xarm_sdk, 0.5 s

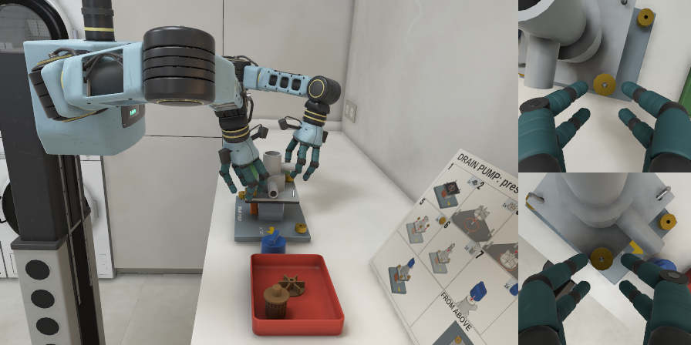R 387 -67 119, 18 18 -97, 70 -72 -1, 36, tips 19 -26 131, 19 26 131, -19 26 131, -19 -26 131. L 521 58 121, -25 -6 -97, -23 97 0, 36, tips 19 26 131, 19 -26 131, -19 -26 131, -19 25 131. Base. Camera 377 -920 463, 4 94 -34, 100 -3 4
right.set_servo_cartesian([386.6, -67.0, 119.3, -179.7, -15.0, 44.0])
right.set_gripper_position(271)
right.move_thumb(18.8, -25.9, 131.1)
right.move_index(18.6, 25.9, 131.3)
right.move_middle(-18.6, 25.7, 131.2)
right.move_ring(-18.6, -25.8, 130.6)
left.set_servo_cartesian([521.3, 58.4, 121.4, 179.9, -15.1, -166.9])
left.set_gripper_position(275)
left.move_thumb(18.6, 26.3, 130.6)
left.move_index(18.6, -26.1, 130.9)
left.move_middle(-18.6, -25.5, 131.0)
left.move_ring(-18.6, 25.2, 130.9)
base.move(0.0, 0.0, 0.0)

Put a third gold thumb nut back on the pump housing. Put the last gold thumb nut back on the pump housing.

right.set_servo_cartesian([462.0, -96.7, 151.3, -180.2, -15.0, 89.6])
right.set_gripper_position(270)
right.move_index(18.6, 25.8, 131.4)
right.move_middle(-18.6, 25.9, 131.2)
right.move_ring(-18.6, -25.9, 130.5)
left.set_servo_cartesian([483.8, 80.1, 150.0, 179.9, -14.8, -135.0])
left.set_gripper_position(272)
left.move_thumb(19.2, 25.8, 130.4)
left.move_index(18.6, -26.6, 131.0)
left.move_middle(-18.6, -25.9, 131.0)
left.move_ring(-18.6, 25.5, 131.0)
base.move(0.0, 0.1, 0.0)
